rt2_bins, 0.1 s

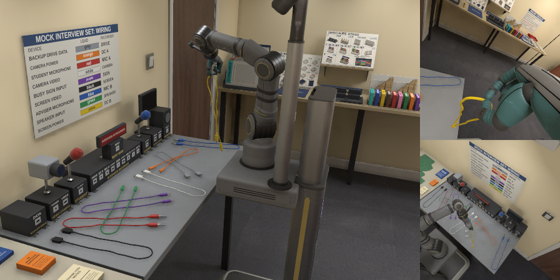R 318 -137 442, 19 -10 -98, -47 -88 0, 0, tips 15 31 91, 16 43 92, 6 37 54. Base. Camera -244 1471 806, 31 -88 -36, -94 -34 4

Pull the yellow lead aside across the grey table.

0 128 128 128 128 128 128 253 128 128 128 128 128 128 128 128 128 128 128 128
